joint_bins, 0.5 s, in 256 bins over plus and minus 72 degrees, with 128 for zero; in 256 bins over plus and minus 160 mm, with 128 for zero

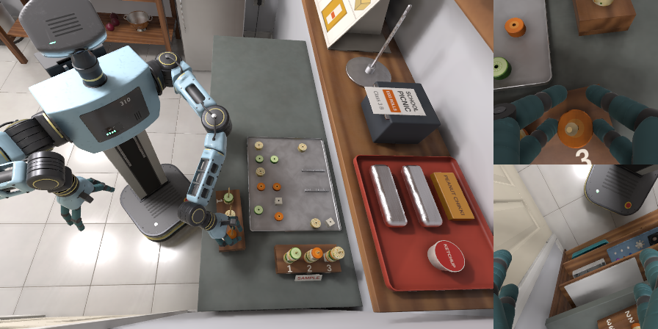R joints 143 70 -116 139 -61 94 133, 302 -221 273, 0 0 -100, -39 92 0, 112, tips 19 -66 131, 19 66 131, -19 66 131, -19 -66 131. L joints 86 4 -107 65 -125 84 19, 622 77 93, 49 41 -77, 64 -77 0, 16, tips 19 16 130, 19 -16 130, -19 -24 131, -19 24 131. Torso joints 736. Base. Camera 765 -105 1027, -31 38 -87, 68 73 8

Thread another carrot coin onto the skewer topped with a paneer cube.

128 128 128 128 128 128 128 255 128 128 128 128 128 128 128 128 128 128 128 128 128 128 128 128 128 128 128 108 128 143 129 128 112 129 128 113 130 128 143 129 128 128 128 128
